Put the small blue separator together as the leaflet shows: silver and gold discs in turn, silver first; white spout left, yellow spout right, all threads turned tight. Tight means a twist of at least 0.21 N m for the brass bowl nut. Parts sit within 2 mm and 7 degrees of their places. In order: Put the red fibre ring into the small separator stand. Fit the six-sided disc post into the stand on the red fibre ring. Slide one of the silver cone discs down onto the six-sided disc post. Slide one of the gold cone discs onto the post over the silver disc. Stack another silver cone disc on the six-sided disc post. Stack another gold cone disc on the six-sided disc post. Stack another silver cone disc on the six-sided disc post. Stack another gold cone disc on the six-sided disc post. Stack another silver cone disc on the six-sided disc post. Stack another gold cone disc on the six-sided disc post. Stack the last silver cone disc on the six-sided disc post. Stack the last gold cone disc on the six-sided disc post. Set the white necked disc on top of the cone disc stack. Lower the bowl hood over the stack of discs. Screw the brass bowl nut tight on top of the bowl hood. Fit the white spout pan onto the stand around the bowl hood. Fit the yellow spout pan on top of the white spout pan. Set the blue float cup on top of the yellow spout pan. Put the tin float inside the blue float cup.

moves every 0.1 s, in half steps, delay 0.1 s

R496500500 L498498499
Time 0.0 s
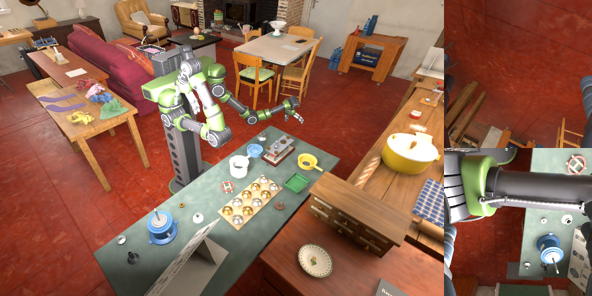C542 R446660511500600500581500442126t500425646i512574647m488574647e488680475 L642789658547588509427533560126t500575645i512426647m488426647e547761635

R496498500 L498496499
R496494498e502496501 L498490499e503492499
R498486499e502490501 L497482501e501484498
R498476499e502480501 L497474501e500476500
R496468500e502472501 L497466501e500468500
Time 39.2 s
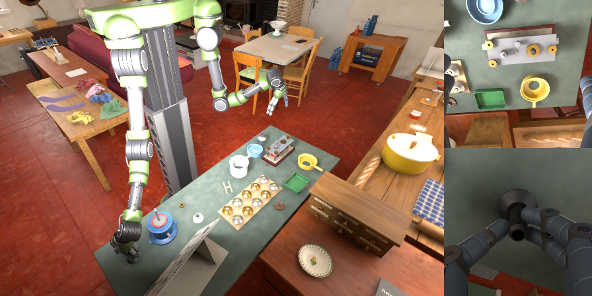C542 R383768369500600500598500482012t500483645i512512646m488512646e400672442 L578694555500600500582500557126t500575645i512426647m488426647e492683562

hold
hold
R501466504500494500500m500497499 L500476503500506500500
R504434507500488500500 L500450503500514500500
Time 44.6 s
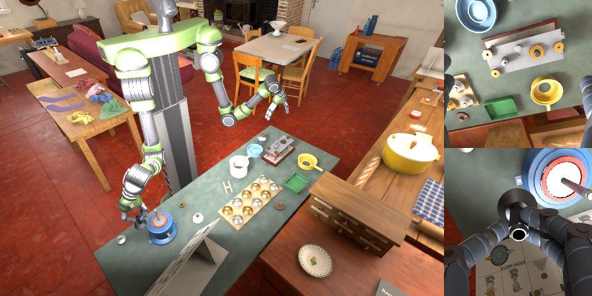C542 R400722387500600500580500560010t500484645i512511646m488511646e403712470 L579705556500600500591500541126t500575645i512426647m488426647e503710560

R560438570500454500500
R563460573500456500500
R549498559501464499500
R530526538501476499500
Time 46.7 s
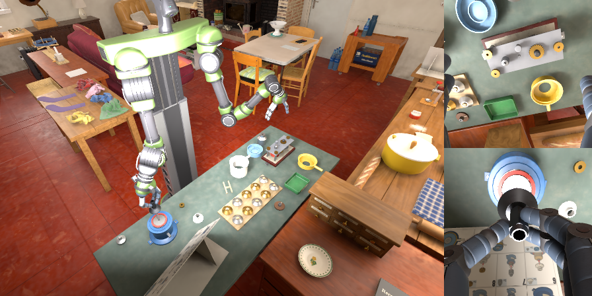C542 R414716402501600502553497585010t500485645i512511647m488511646e403713480 L579705556500600500591500541126t500575645i512426647m488426647e503710560

hold
R499500501m500495498
R499502501
R499504501
R499504501
R499504501
R499504501
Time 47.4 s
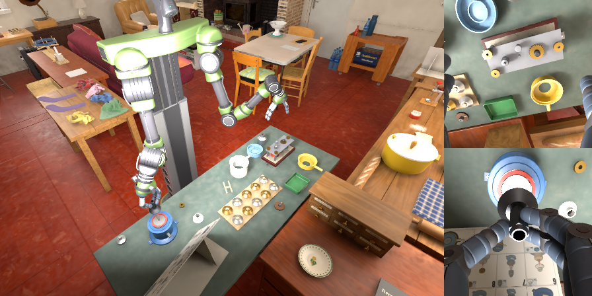C542 R414717402501600502553497585010t500485645i512511647m488511646e402713481 L579705556500600500591500541126t500575645i512426647m488426647e503710560

R499504501
R499504501
R499504501
R499504501
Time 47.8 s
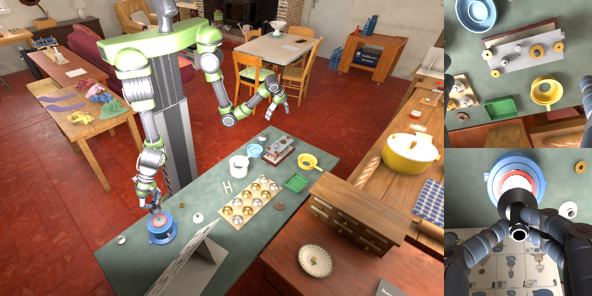C542 R414717402501600502553497585010t500485645i512511647m488511646e402713481 L579705556500600500591500541126t500575645i512426647m488426647e503710560

R499504501
R499504501
R499504501
R499504501
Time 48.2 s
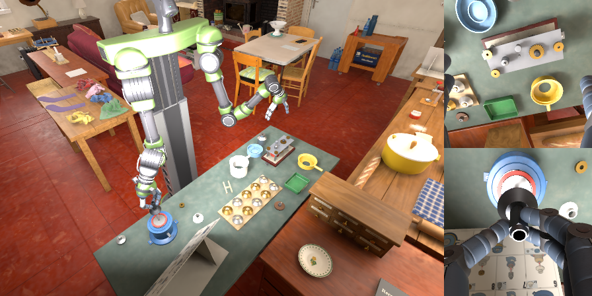C542 R414718402501600502553497585010t500485645i512511646m488511646e402714482 L579705556500600500591500541126t500575645i512426647m488426647e503710560

R499504501
R499504501
R499504501
hold
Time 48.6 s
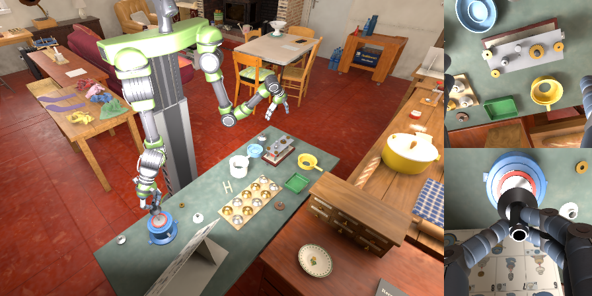C542 R414719402501600502553497585010t500485645i512511646m488511646e402714483 L579705556500600500591500541126t500575645i512426647m488426647e503710560

R499504501
hold
R499504501
R497504500
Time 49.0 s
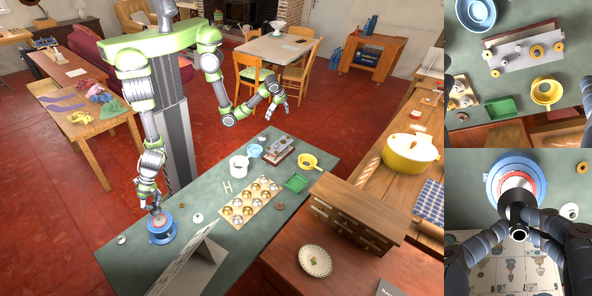C542 R414720402501600502553497585010t500485645i512511646m488511646e402714483 L579705556500600500591500541126t500575645i512426647m488426647e503710560

R497504500
R499504501
R499504501
R499504501
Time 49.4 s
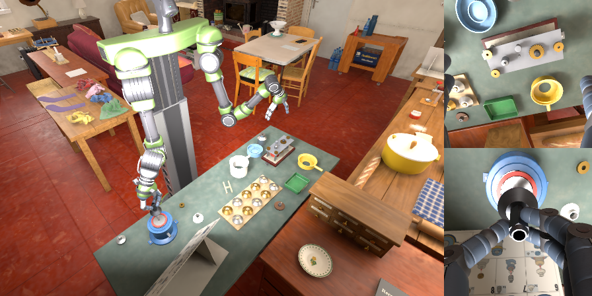C542 R414721402501600502553497585010t500485645i512511646m488511646e402714484 L579705556500600500591500541126t500575645i512426647m488426647e503710560

R499504501
R499504501
R499504501t500504499m500494498
R499504501
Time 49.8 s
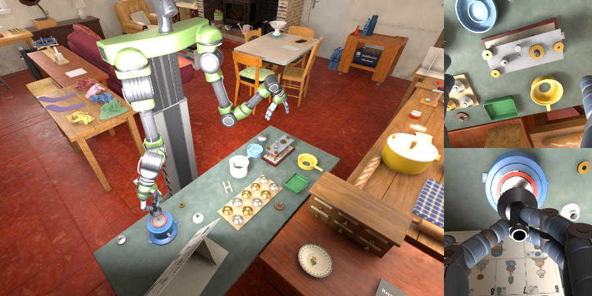C542 R414722402501600502553497585010t500485645i512511646m488511646e401714484 L579705556500600500591500541126t500575645i512426647m488426647e503710560

R499504501
R499504501
R499504501
R499504501
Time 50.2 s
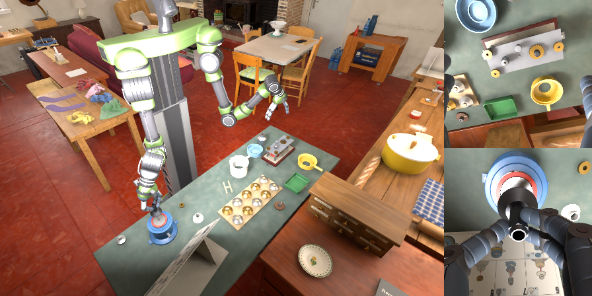C542 R414723402501600502553497585010t500484645i512511646m488511646e401714485 L579705556500600500591500541126t500575645i512426647m488426647e503710560

R499504501
R499504501
R499504501
R499504501
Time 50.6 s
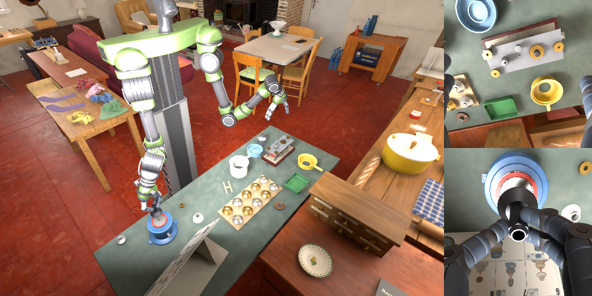C542 R414723402501600502553497585010t500484645i512511646m488511646e401714485 L579705556500600500591500541126t500575645i512426647m488426647e503710560

hold
R499504501
hold
R499504501
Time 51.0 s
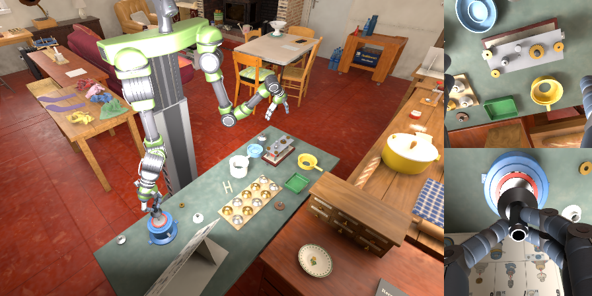C542 R414724402501600502553497585010t500484645i512511646m488511646e401714486 L579705556500600500591500541126t500575645i512426647m488426647e503710560

R499504501
R499504501
R499504501
R499504501
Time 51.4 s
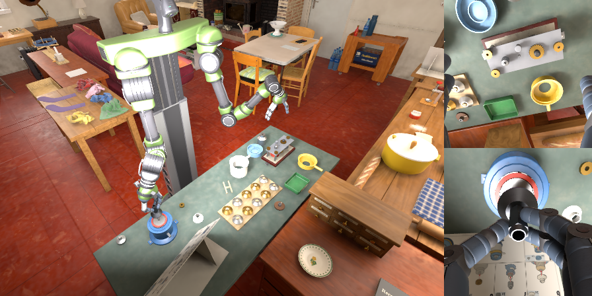C542 R414725402501600502553497585010t500484645i512511646m488511646e401714486 L579705556500600500591500541126t500575645i512426647m488426647e503710560

R499504501t500503499i500498499m500496498
R500504500t500502499
R500504500
R499504501m500497499
